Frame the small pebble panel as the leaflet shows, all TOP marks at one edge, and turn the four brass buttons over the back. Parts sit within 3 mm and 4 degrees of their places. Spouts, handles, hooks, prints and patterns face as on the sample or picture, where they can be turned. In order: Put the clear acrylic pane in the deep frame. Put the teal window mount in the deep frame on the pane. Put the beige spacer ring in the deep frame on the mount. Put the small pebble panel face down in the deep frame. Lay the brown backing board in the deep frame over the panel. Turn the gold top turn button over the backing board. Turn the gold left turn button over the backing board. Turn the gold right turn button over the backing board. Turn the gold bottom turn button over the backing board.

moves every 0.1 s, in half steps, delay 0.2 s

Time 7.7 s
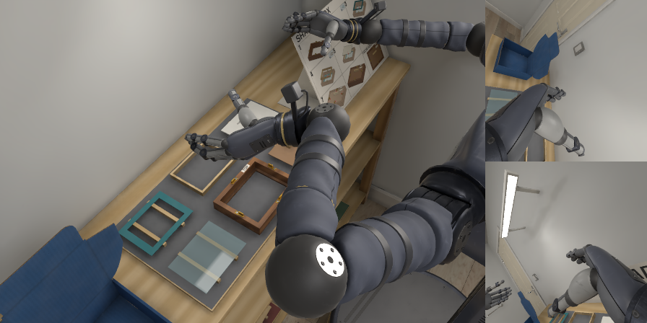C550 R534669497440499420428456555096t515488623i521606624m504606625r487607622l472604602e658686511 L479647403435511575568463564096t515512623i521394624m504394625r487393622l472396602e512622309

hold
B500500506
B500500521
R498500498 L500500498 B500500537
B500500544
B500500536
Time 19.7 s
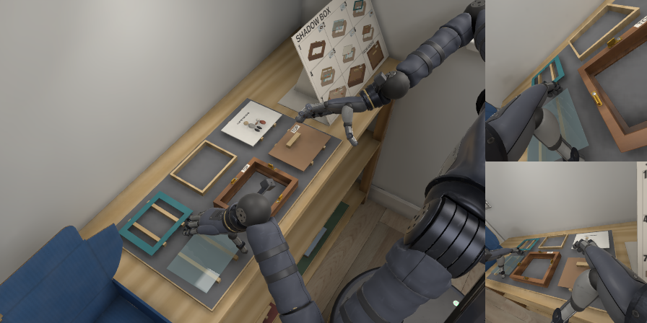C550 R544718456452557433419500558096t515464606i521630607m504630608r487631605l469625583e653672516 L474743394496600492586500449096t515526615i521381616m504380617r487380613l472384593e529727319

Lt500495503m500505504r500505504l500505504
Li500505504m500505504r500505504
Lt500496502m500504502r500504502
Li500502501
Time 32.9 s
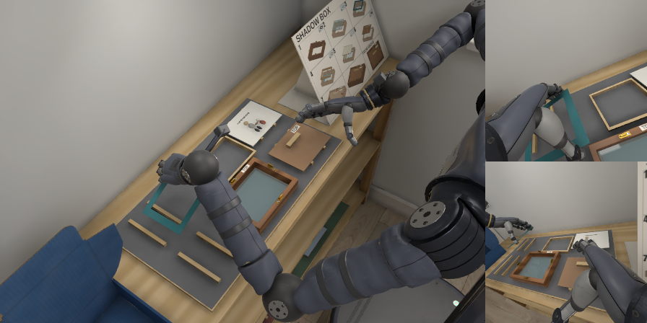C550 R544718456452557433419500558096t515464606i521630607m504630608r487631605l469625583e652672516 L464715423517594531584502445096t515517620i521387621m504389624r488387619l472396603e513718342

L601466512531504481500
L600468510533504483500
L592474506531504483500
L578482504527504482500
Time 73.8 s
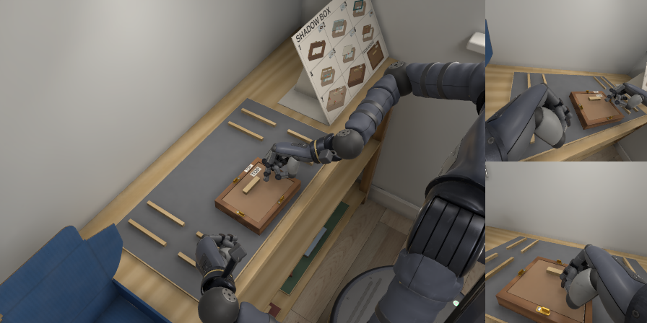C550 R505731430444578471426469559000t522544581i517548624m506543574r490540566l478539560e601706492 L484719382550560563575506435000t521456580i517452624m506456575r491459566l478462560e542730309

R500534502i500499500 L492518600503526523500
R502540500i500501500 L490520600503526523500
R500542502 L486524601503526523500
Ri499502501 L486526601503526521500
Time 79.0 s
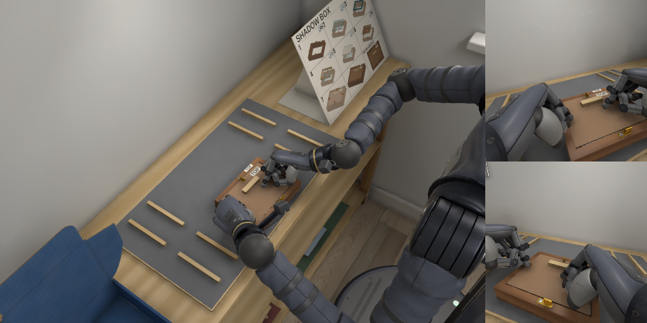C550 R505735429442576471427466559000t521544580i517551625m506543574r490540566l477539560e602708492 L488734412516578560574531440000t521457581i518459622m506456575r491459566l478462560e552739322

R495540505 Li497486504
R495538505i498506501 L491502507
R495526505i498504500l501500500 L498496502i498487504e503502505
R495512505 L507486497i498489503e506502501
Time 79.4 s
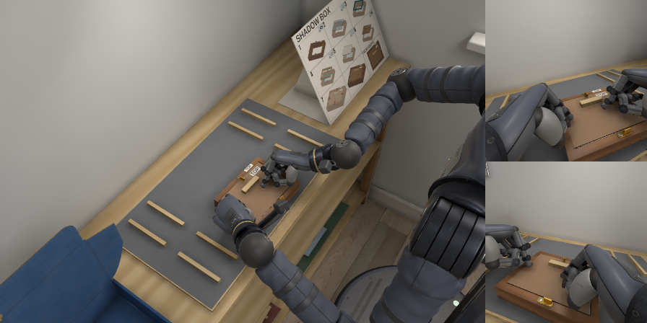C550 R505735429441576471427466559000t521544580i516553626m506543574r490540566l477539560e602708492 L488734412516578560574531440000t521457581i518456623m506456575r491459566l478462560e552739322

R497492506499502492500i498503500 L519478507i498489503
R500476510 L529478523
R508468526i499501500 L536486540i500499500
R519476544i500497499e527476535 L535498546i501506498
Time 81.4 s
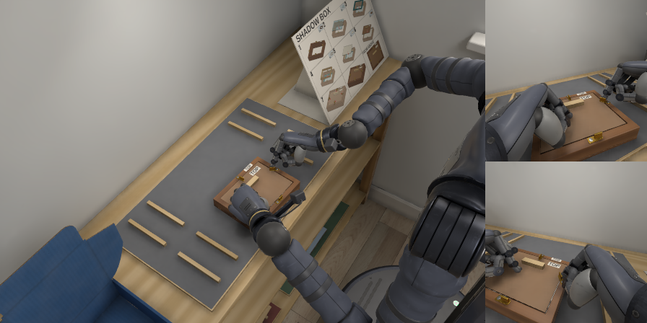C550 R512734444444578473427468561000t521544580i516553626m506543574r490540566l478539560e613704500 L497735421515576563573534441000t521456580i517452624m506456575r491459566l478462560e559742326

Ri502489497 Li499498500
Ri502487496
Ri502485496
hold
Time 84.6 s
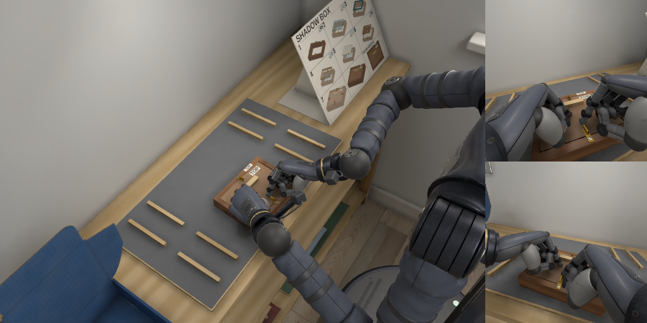C550 R509734420444578473427469561000t521544580i515559627m506543574r490540566l478539560e598711486 L498735420515576563573535441000t521456580i517450625m506456575r491459566l478462560e559742326

R493506503i501494498 Li497494501
R491508505i501494498
R490508502i501496499 Li497493501
Ri501495498
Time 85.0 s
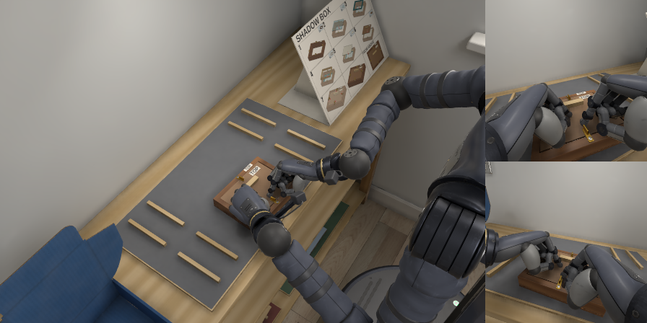C550 R509734420443578473427469561000t521544580i516552626m506543574r490540566l478539560e598711486 L498735420515576563573535441000t521456580i517450625m506456575r491459566l478462560e559742326

Ri501495498
Ri500496499
R496504501i501495499
R499498504
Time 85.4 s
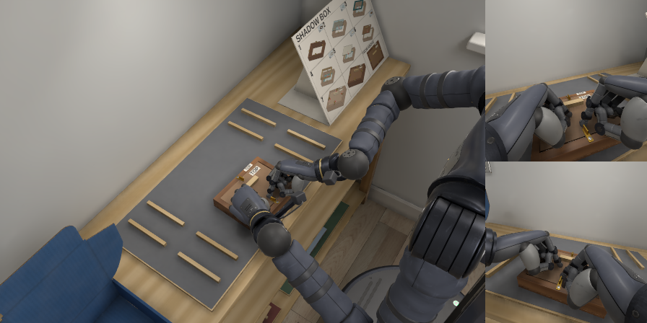C550 R508735420444578473427469561000t521544580i517550625m506543574r490540566l478539560e598711486 L498735420515576563573535441000t521456580i517450625m506456575r491459566l478462560e559742326

R505490507i501494498 Li497493501
R512480516e509484522 L495534503
R518472529e517478533 L493520503
R523472548500500500500i500501500e532476543 L491500505i497493501
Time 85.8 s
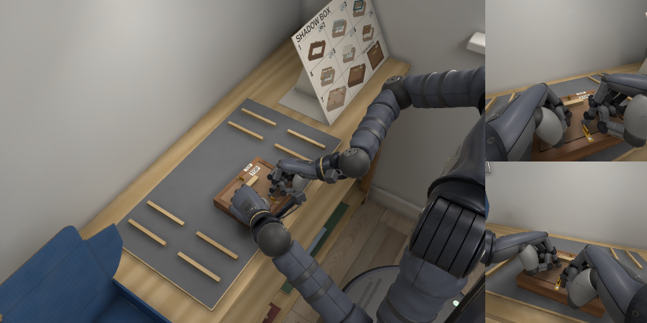C550 R510733421444578472427469561000t521544580i518546624m506543574r490540566l478539560e599709488 L498735420515576563573534441000t521456580i517450625m506456575r491459566l478462560e559742326

R531472562e547474550 L491478503494502497500
R536470566e556468553 L486460488
R540468565e561466552 L480454460i500501500
R537472558e558468543 L471458437i501504499
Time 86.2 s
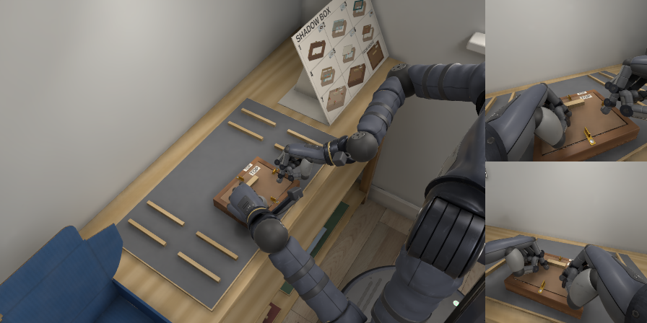C550 R515727430444578472427469561000t521544580i518545623m506543574r490540566l478539560e605705496 L497734421517578561573531439000t521456580i516448626m506456575r491459566l478462560e556742327

R528478551i499504501e551472534 L461462425i501504499
R520484538e541476525 L461468425
R514490526i500502501 L468474434
R508494515i500502501 L476480450i500501500
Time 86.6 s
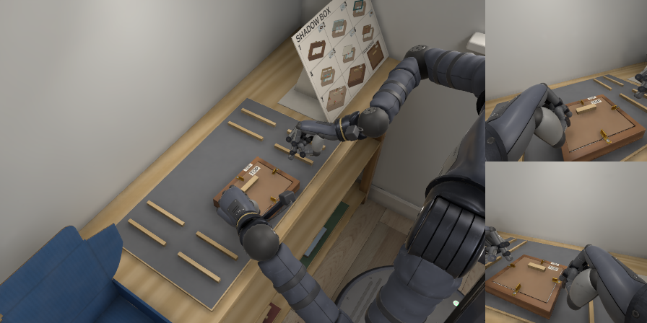C550 R523721443444578472427469561000t521544580i518545623m506543574r490540566l478539560e617698505 L490724409517578560573531439000t521456580i517450625m506456575r491459566l478462560e549738320

L483488467
L489494482
L495498493
L500500498
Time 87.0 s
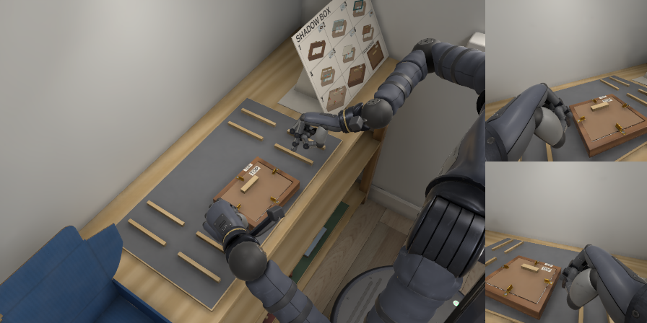C550 R525719447444578472427469561000t521544580i518547624m506543574r490540566l478539560e621696508 L484719397517578560573531439000t521456580i517452625m506456575r491459566l478462560e546734313

hold
hold
hold
R502500500
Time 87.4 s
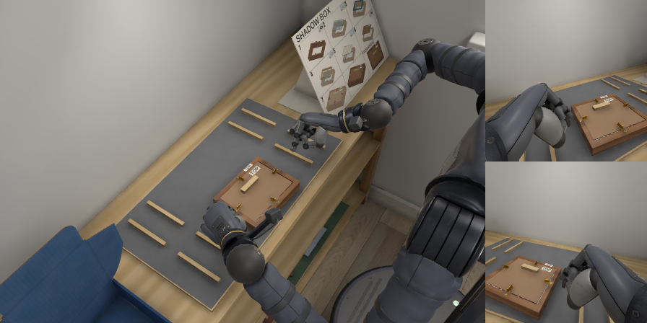C550 R525719447444578472427469561000t521544580i518547624m506543574r490540566l478539560e621696508 L484719396517578560573531439000t521456580i517452625m506456575r491459566l478462560e546734313

R504498499
R505498497
hold
R502500500
hold
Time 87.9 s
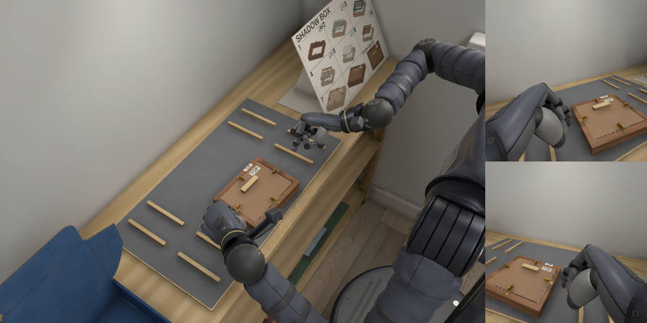C550 R525719446444578472427469561000t521544580i518547624m506543574r490540566l478539560e621696508 L484719396517578560573531439000t521456580i517452625m506456575r491459566l478462560e546734313

hold
hold
hold
hold
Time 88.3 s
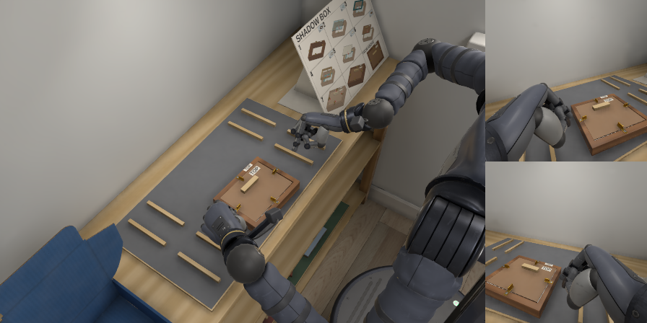C550 R526719447444578472427469561000t521544580i518547624m506543574r490540566l478539560e622696508 L484719397517578560573531439000t521456580i517452625m506456575r491459566l478462560e546734313

hold
hold
hold
hold
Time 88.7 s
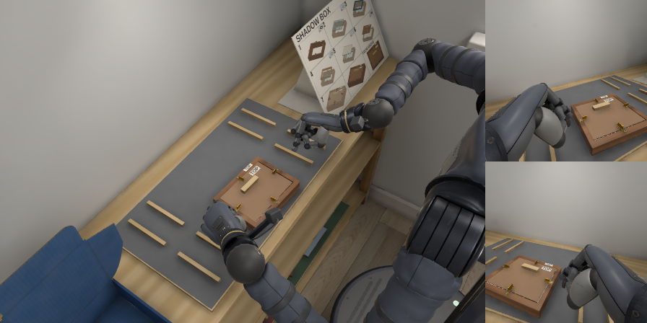C550 R526719447444578472427469561000t521544580i518547624m506543574r490540566l478539560e622696508 L484719396517578560573531439000t521456580i517452625m506456575r491459566l478462560e546734313

hold
hold
hold
hold
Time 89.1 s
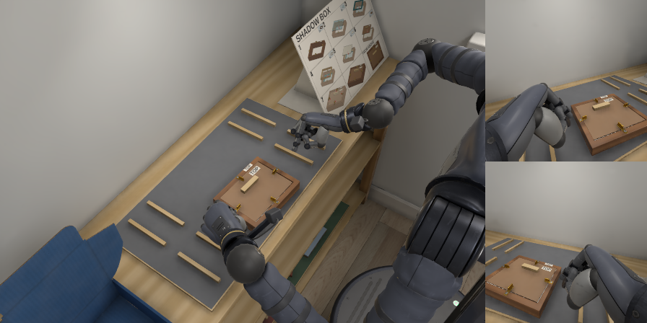C550 R526719447444578472427469561000t521544580i518547624m506543574r490540566l478539560e622696508 L484719397517578560573531439000t521456580i517452625m506456575r491459566l478462560e546734313

done
